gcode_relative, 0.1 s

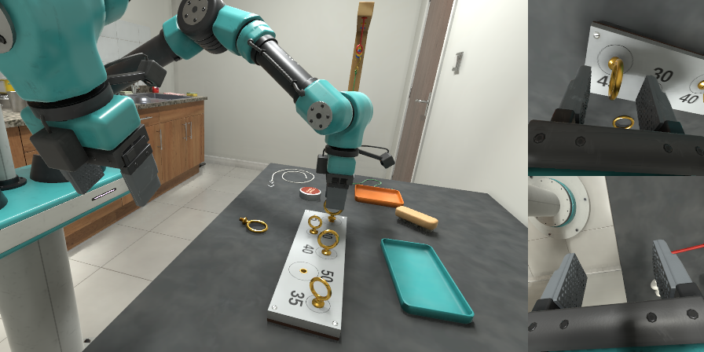R 520 -226 198, 0 39 -92, 100 0 0, 72. L 771 138 77, 0 0 -100, 10 -99 0, 51. Camera 773 -498 331, -24 91 -33, 96 28 6

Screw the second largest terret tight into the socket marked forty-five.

T2 G91 G1 X0.0 Y0.0 Z0.0 A0.0 B0.0 C11.2 S51.6
